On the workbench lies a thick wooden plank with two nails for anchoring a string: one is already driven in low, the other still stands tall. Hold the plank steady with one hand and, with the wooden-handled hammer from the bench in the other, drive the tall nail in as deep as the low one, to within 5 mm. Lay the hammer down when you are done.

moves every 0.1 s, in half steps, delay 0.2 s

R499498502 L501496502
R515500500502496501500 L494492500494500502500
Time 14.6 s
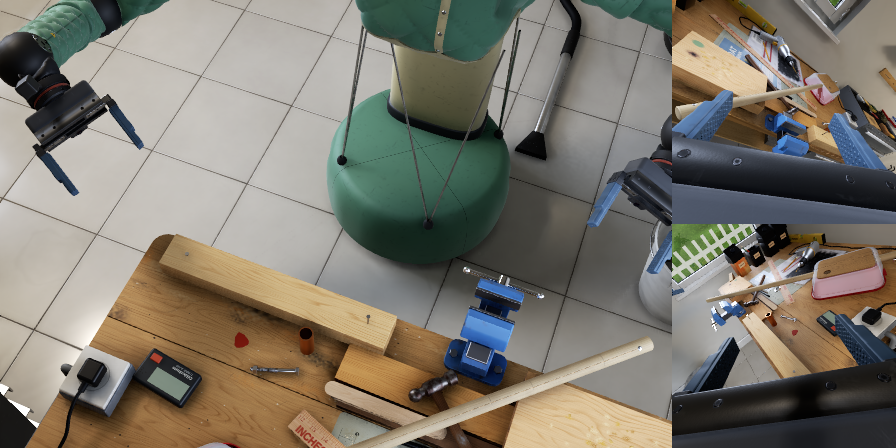C559 R415762432562533428422516440110e376816575 L609775403444524421421457543110e733808519

R536504494507490502500 L486488495486502502500
R561510487514484505500 L480484489478502502500
R584514483520480505483 L472480483470504504500
R598516479522476506500 L466476482466506503500
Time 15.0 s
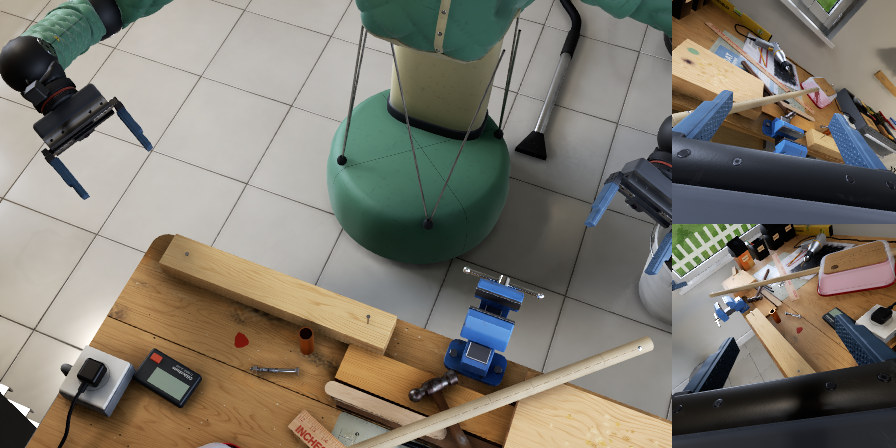C559 R420763431565536433425518437110e376815572 L607774402443518420422459547110e732809518

R600516479523474508460 L465476485463508502500
R598516481523474508460 L465478485463508500500
R597516483521474509468 L465480487464510498500
R599516483523474508500 L463480487465512495500
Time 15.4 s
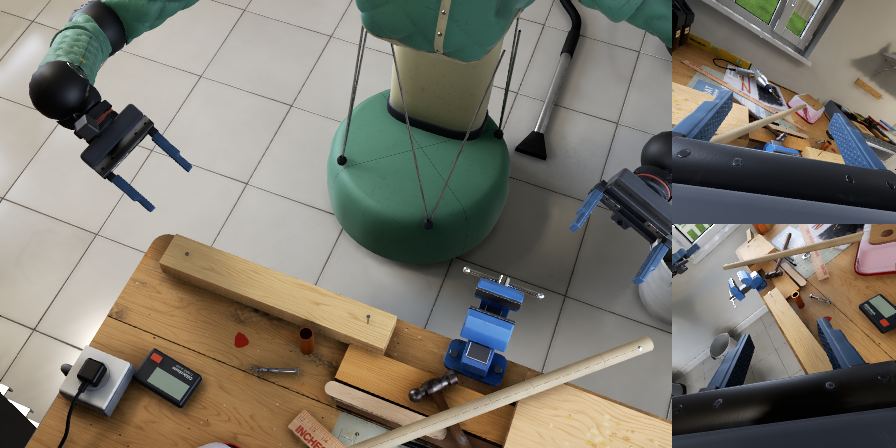C559 R441768425573550453436526428062e381811556 L600770397439496421425472559110e729813513

R597516482522474506500 L465484487465514495500
R597516482522474506500 L466488489467516493500
R597514482523474508500 L466490489468516490495
R593512485521476507500 L466490491470516488500
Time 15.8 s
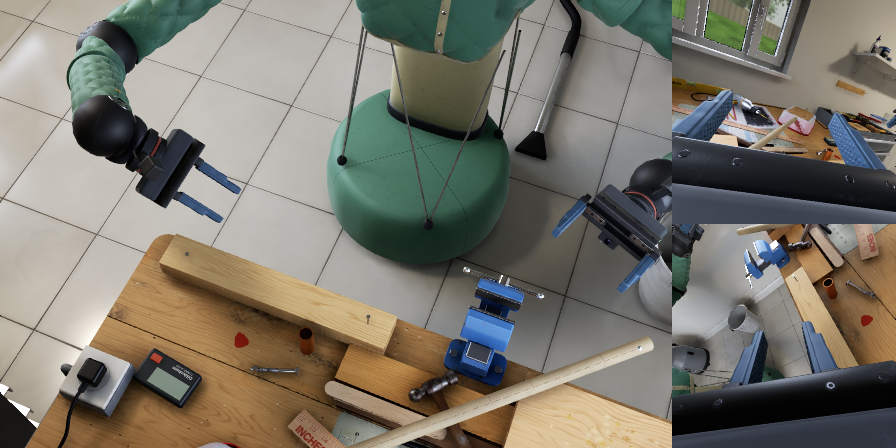C559 R466773420577561482452538421041e392806532 L591766393430477432431495573110e723819505

R589512484521478507500 L464492491471518485467
R573510488518480505500 L464494491470518483500
R554506491512486505500 L466496491472518483460
R528502496507492502500 L466498491474520480466
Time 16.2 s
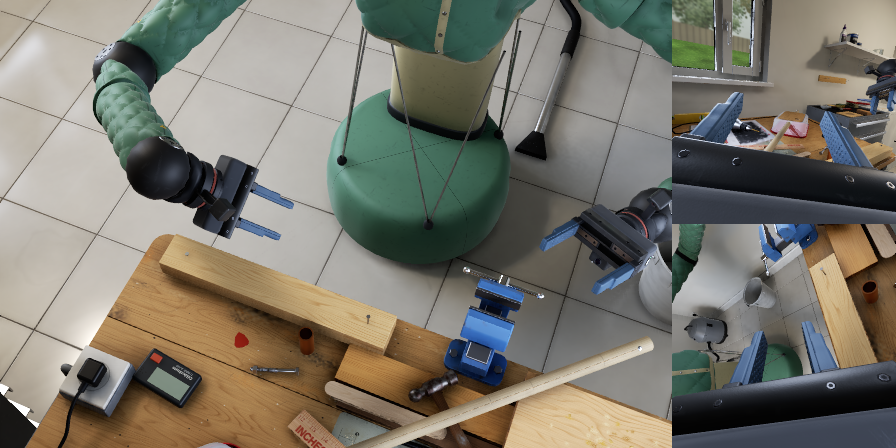C559 R484775416576565503462547420041e401802519 L584765390421471446440516579079e722815499

R509498502 L469500492478518479500e491440453
L469502494478518479486e486460456
L472504495480518479500e480478458
L475506492481518476500e478482458
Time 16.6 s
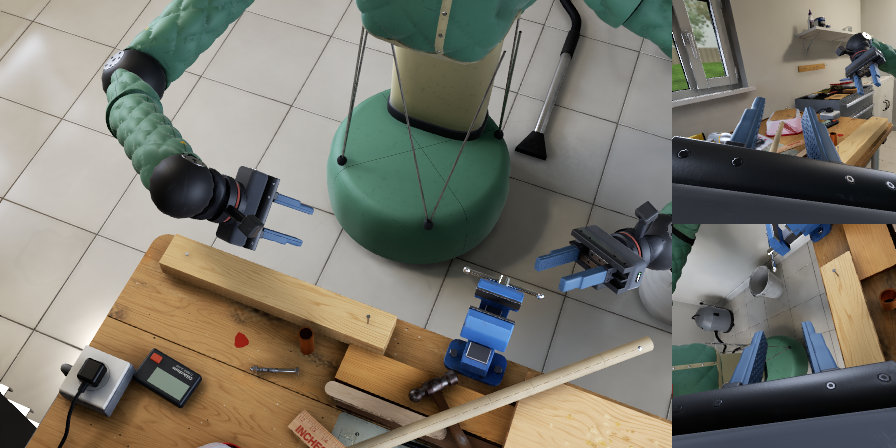C559 R489777415574566510466550421041e406800512 L577766388411475463456539581033e721802490

R501496502 L475508492483516476500e473482456
L475508492483516478500e474484457
L473510493483516476500
L471510493482518474500
